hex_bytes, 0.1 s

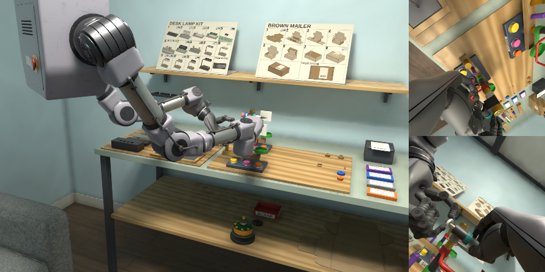R 206 414 1398, 30 50 81, 13 -87 48, 11, tips 15 32 125, 22 59 124, 5 57 124, -12 43 56, -28 40 51. L 144 419 1427, 95 -4 -32, -4 -100 1, 7, tips 16 -30 108, 22 -60 110, 5 -44 67, -12 -41 59, -27 -38 54. Base. Camera 1377, 1 30 95, 100 -2 0

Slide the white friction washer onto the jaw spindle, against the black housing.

800800800800800800FFF800800800800800800800800800800800800800800800800800800800800800FFF800800800800800800800800800800800800800800800800800800
